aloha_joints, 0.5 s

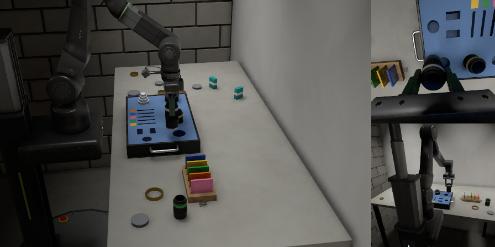R joints 10 25 101 0 54 -9, 440 -137 180, 0 0 -100, 2 100 0, 48. Torso joints 485. Base. Camera 291 -1545 903, 12 87 -49, 99 -15 -1
[0.183, 0.438, 1.765, -0.004, 0.939, -0.164, 0.43, 0.485, 0.000, 0.000, 0.000]

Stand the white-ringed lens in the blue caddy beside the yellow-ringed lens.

[0.096, 0.541, 1.746, 0.003, 0.853, -0.081, 0.35, 0.485, 0.000, 0.000, 0.000]
